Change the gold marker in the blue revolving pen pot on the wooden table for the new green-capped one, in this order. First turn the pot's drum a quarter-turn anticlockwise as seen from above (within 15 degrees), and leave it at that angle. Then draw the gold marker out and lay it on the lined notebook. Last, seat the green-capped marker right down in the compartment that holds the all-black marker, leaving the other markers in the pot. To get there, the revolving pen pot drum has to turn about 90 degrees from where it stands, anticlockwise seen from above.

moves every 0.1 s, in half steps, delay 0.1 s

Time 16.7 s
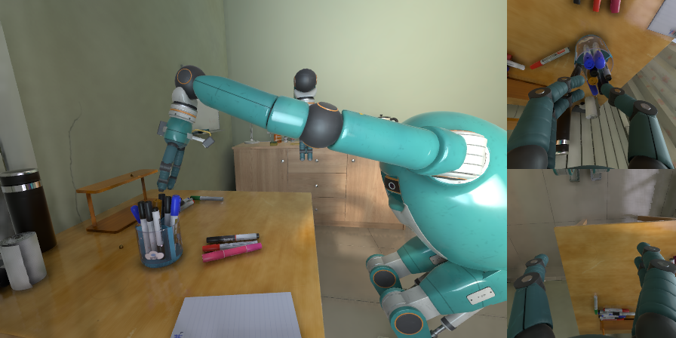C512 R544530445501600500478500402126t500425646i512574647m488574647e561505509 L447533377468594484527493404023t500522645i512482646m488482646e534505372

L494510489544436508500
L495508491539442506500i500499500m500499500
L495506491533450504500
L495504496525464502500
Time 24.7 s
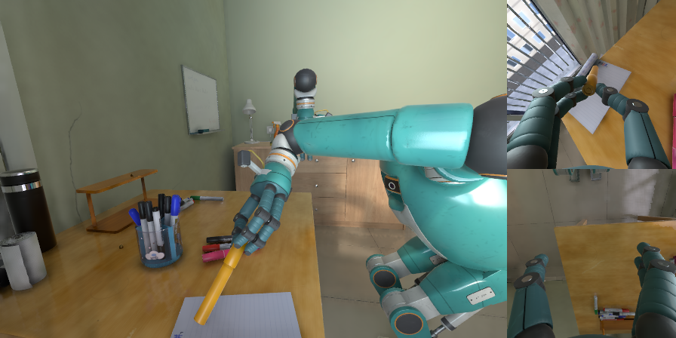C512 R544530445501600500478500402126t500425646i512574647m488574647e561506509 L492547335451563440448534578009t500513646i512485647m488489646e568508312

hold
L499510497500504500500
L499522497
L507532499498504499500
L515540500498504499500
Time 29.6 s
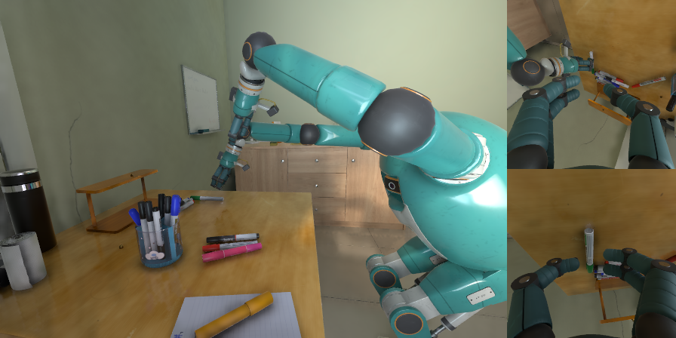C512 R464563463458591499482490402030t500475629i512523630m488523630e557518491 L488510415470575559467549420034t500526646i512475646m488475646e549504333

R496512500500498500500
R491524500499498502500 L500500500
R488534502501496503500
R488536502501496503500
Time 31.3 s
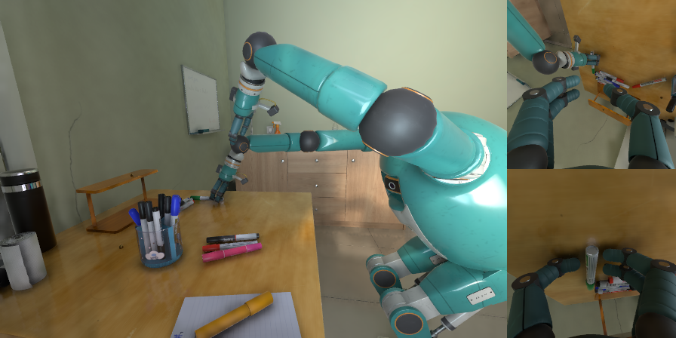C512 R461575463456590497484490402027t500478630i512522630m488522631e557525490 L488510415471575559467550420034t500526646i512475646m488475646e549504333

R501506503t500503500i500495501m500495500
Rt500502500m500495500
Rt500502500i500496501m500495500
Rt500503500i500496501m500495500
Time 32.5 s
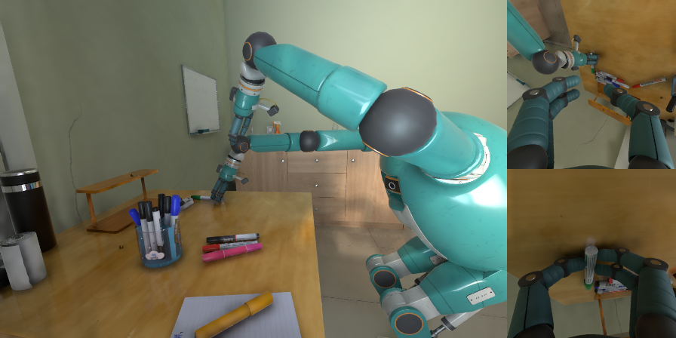C512 R461575462456590497485490402011t500484629i512515630m488511631e557525490 L488510415471575559467550420034t500526646i512475646m488475646e549504333

hold
Ri500496499m500494497
hold
hold
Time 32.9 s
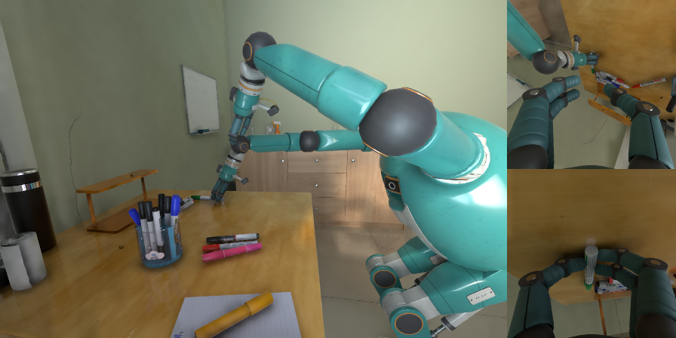C512 R461575463456590498485490402011t500485629i512514630m488511631e557525490 L488510415471575559467550420034t500526646i512475646m488475646e549504333

R499498502
R501494503
R502480501i500498500m500495498
R504466500499498502500t500504498i500499500 L500500500
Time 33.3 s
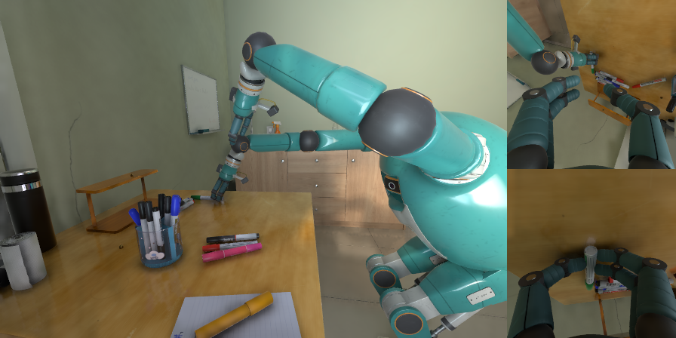C512 R462574463457590498484490402010t500485629i512514630m488511631e557525490 L488510415471575559467550420034t500526646i512475646m488475646e549504333

R509458493499488506500
R514458489501478513500
R519466482501468522500i500498499
R523474473501458529500
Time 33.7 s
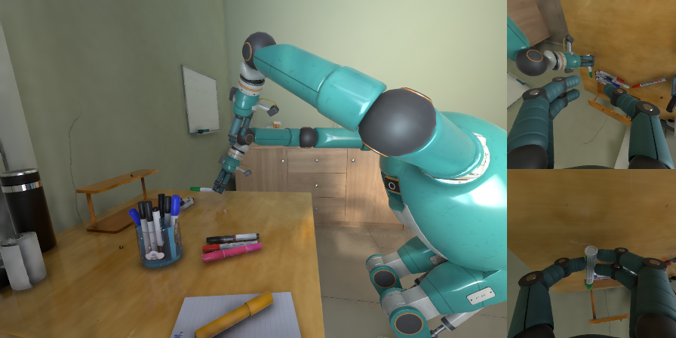C512 R464565461450586493497490401010t500485630i512514630m488511631e557522499 L488510415471575559467550420034t500526646i512475646m488475646e549504333

R525480467499450537500
R527482464498448545500t500505497
R527484464496452549500i500497498m500494497e528528580
R527486464495454552500t500506497
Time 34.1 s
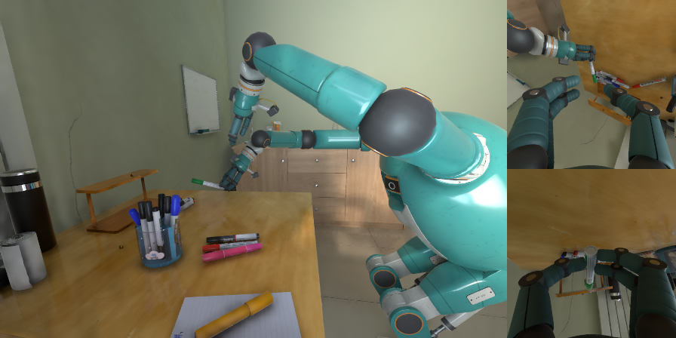C512 R469561453433569471535495406010t500485630i512514630m488511631e561526519 L488510415471575559467550420034t500526646i512475646m488475646e549504333

R529488464495460557500i500496499m500493497
R529486464495464561500i500497499
R527488462494470563500
R525490463494476565500
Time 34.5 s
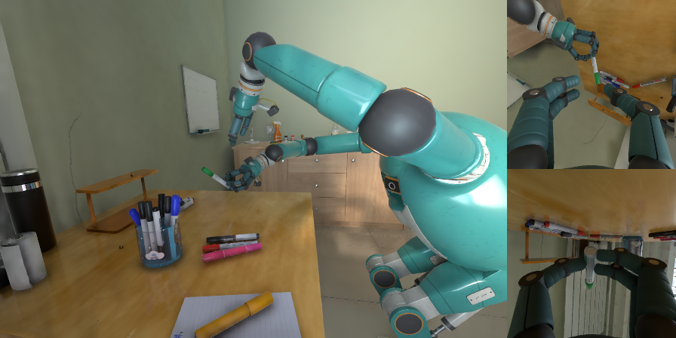C512 R475557445422535448559513420010t500485630i512513630m488511632e567536531 L488510415471575559467550420034t500526646i512475646m488475646e549504333

R525490463495484567500
R522488464496490570500
R519488467496496564500
R515488471497500551500
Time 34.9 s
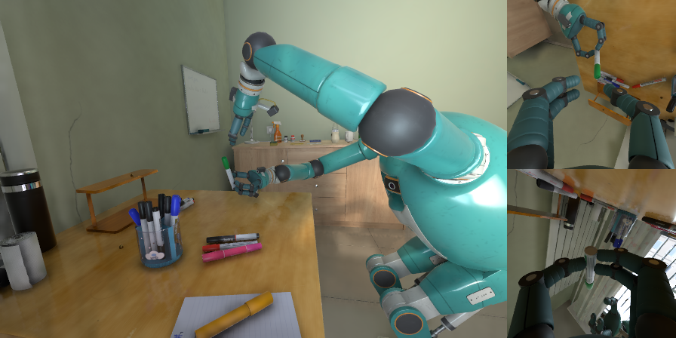C512 R481552436422493438555540427010t500485630i512513630m488510632e575564528 L488510415471575559467550420034t500526646i512475646m488475646e549504333

R511486481498502534500
R506488487498502519500
R502498490499500508500
Rt500505498i500498500m500495497
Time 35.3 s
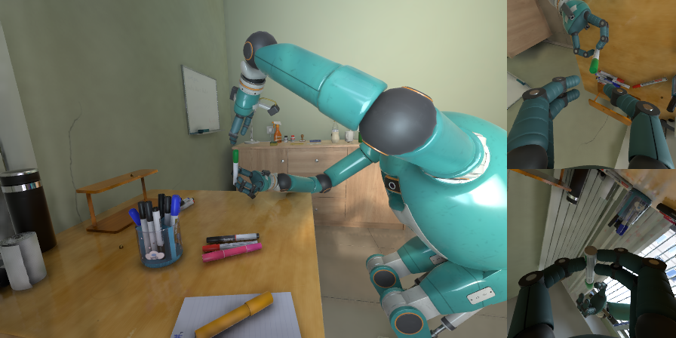C512 R483547435425474439542551425010t500485630i512513630m488510632e581580517 L488509415471575559467550420034t500526646i512475646m488475646e549504333

hold
R495504496500500500500
Ri500498499
hold
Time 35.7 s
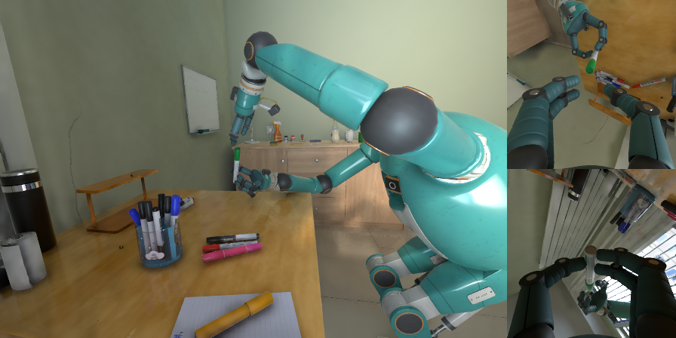C512 R483546435425472439541552425010t500485630i512514631m488511632e581581516 L488510415471575559467550420034t500526646i512475646m488475646e549504333

hold
R498508495
R497498501500500500500
R498490504
R499484506
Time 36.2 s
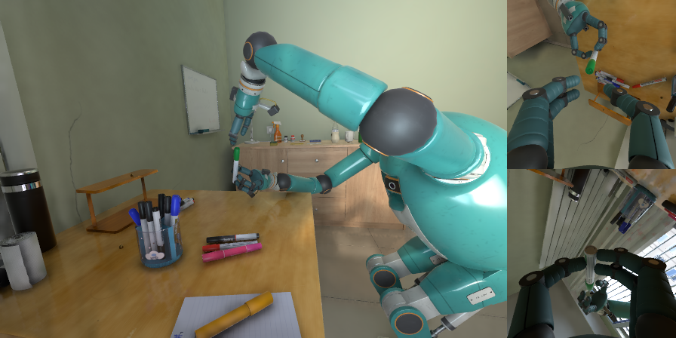C512 R482546435425472439541552425010t500485630i512513630m488511632e581581516 L488510415471575559467550420034t500526646i512475646m488475646e549504333

R502486505
R501494503
hold
hold
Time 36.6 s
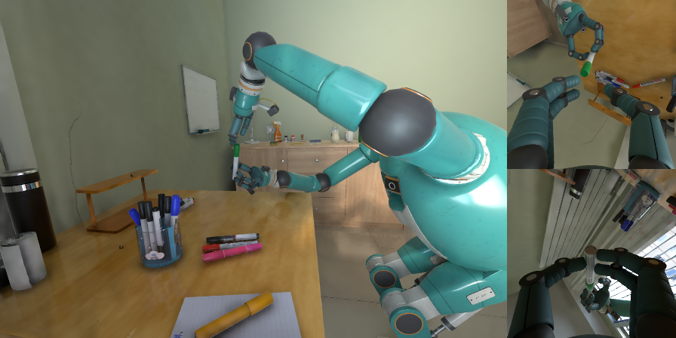C512 R483543436425472439541552425010t500485630i512513630m488511632e580579518 L488510415471575559467550420034t500526646i512475646m488475646e549504333

hold
R500490500 L500494504t500499500i500499500
R500478500 L502484510t500496499i500502500m500503500
R500464500 L503470512t500497500
R500454500 L501460513499500502500t500497499m500502500
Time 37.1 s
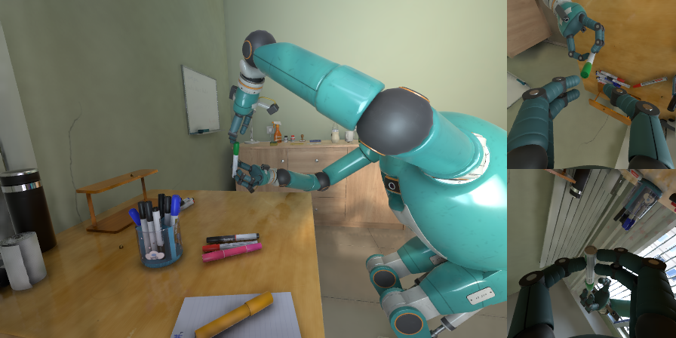C512 R482541436425472439541552425010t500485630i512513630m488511632e579578519 L488508416471575559467550420033t500525645i512475646m488475646e548503334

R500448500 L501454513t500494498i500505499m500505499
R500450500 L502456512t500499500i500500501m500501500
R500462500 L502466512502498501500t500496499i500503499m500504499
R500474500 L502480512t500503502i500499501m500499501
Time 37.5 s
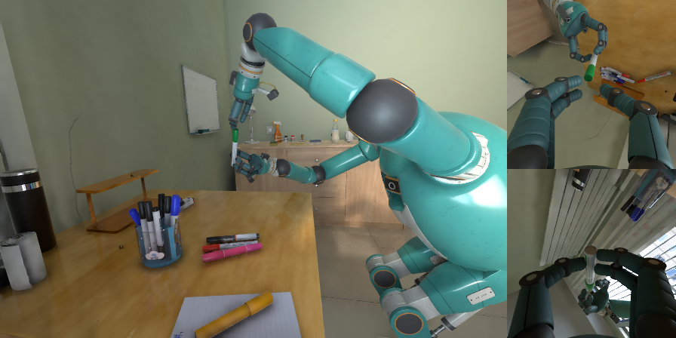C512 R482530436425472439541552425010t500485630i512513630m488511632e575569522 L488499418470575559467549420024t500520644i512479646m488479646e546499339

R500486500 L501490507499500502500
Lt500503501
Lm500499500
hold
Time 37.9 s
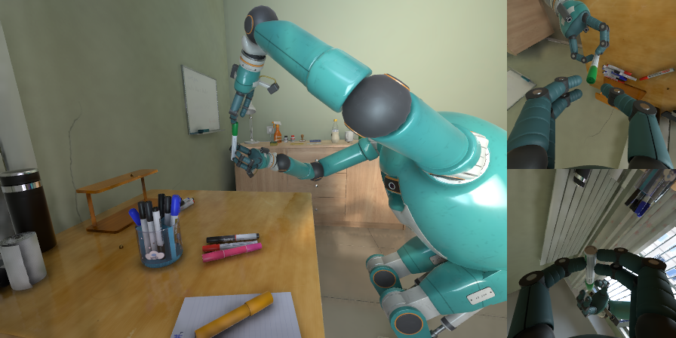C512 R482527436425472439541552425010t500485630i512513630m488511632e573566523 L489496420469575559467549420028t500523645i512478647m488478647e546498341

hold
L498508506502500501500t500499500i500501500m500501500
L493516510t500496499i500503499m500503499
L492524514502500501500t500498500i500502500m500502500
L493528517t500496499i500503499m500503499
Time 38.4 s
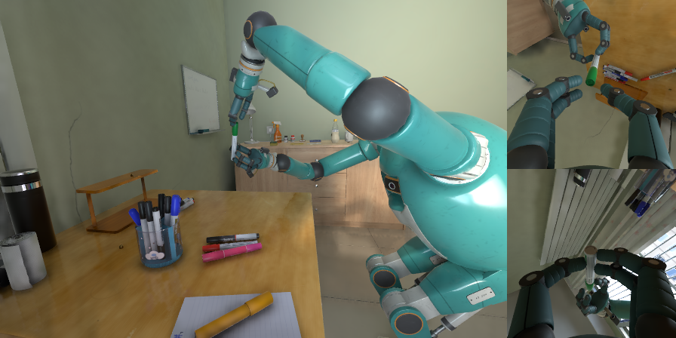C512 R482527436425472439541552425010t500485630i512513630m488511632e573566523 L488498421469574559466550420024t500521645i512479646m488480646e545499341

L494526513t500501500i500499500m500499500
L496518509502500501500i500500501m500500501
Li500499501m500499501
L500502500
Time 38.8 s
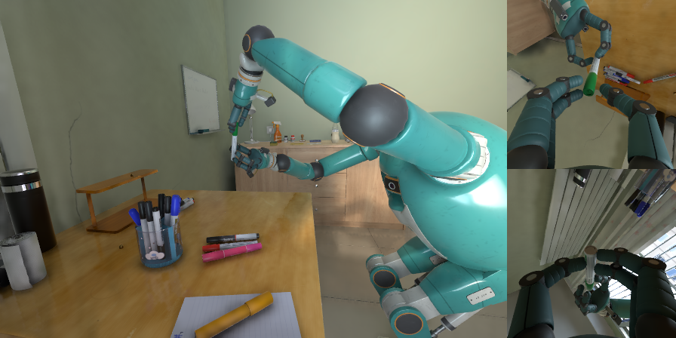C512 R482527436425472439541552425010t500485630i512513630m488511632e573566523 L487503424469573560466551421024t500521645i512480647m488480647e544501341

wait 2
Lt500497501i500505500m500505500
Lt500496501i500506500m500506500
Lt500496500i500506499
Lt500494500i500506500m500506500
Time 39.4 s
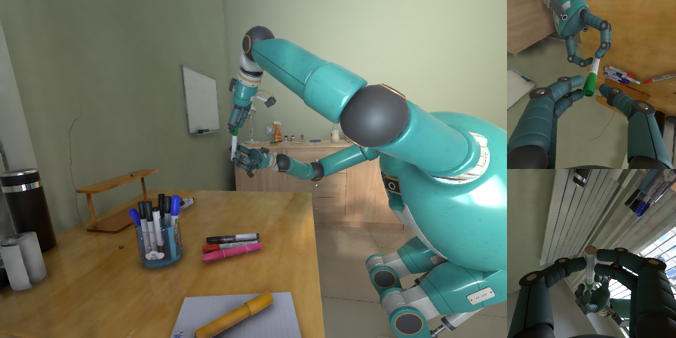C512 R482527436425472439541552425010t500485630i512513630m488511632e573566523 L487503424469573560466551421019t500519646i512483647m488483647e545501340

Lt500494500i500506500m500506500
Lt500495500i500505500m500506500
Lt500500499m500501499
Lt500495498i500503498m500505498
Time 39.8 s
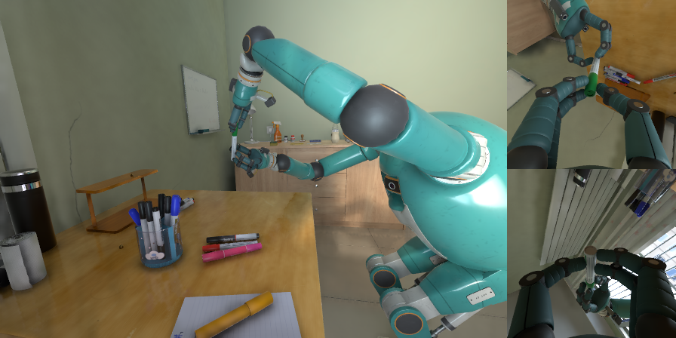C512 R482527436425472439541552425010t500485630i512513630m488511632e573566523 L487503424469573560466551421010t500515646i512488647m488488648e545501340

R500500500 Lt500491496i500506497m500507496
Lt500487495i500508496m500509496
hold
hold
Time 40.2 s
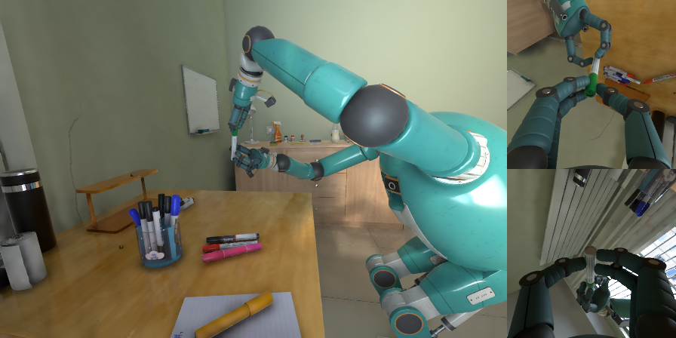C512 R482527436425472439541552425010t500485630i512513630m488511632e573566523 L487503424469573560466551421008t500514645i512489646m488488647e545501340

Lm500509497
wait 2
Rt500502499i500499500m500497499
R502500501t500500501i500499500m500499500
R503502503t500498500i500502500m500502500
Rt500497500i500503500m500503500 L500498500
R502500501t500496499i500504500m500505500 L501494498
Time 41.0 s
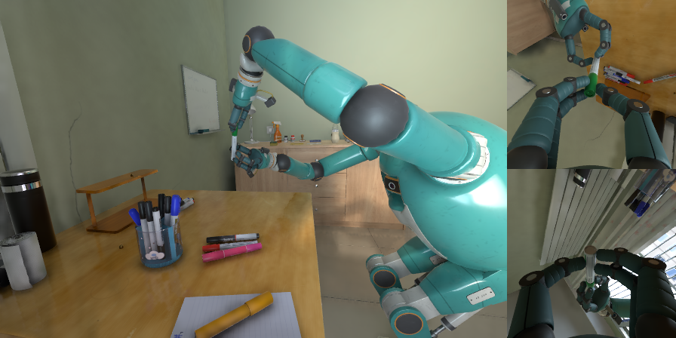C512 R483527436425472439541552425011t500484631i512514631m488511632e574566524 L487503424469573560466551421007t500513645i512489646m488488647e545501340

R504500502t500493499i500508500m500511499 L501488492501498498500
R510502507t500487500i500514500m500516499 L494480478499492497500
R516500513i500511500 L484476462496484494500
R522500518 L466480442494468489500
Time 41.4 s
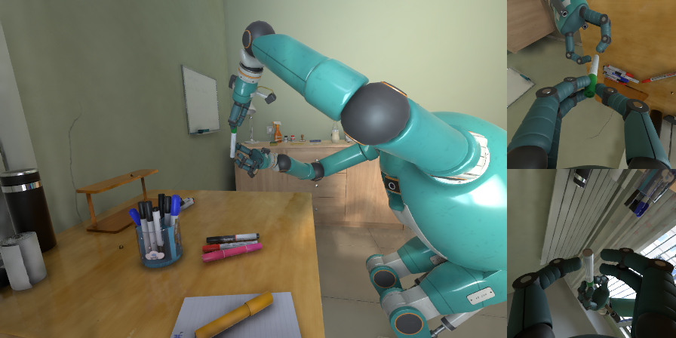C512 R484527437425472439541552425028t500476630i512522631m488521631e574567525 L486500422468574559469551420006t500513645i512490646m488489647e545500340

R527500523t500498500 L448490423491454485500
R524500521t500500499 L432500410490442487500
R517500516 L424508404488434488500
R510500507 L421516400488428493500
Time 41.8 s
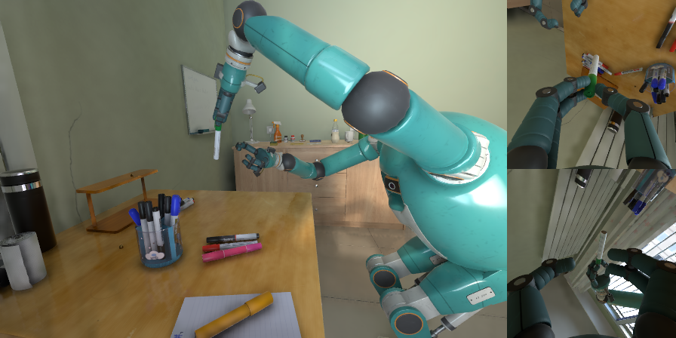C512 R489527441425472439541552425042t500469630i512529631m488529631e578568530 L477498408461579546495548413006t500513645i512490646m488489647e546496342

L424520404487430499500
L427522407488432503500
L435522419489438506500t500490496i500506498m500509496
L450518439491452507500
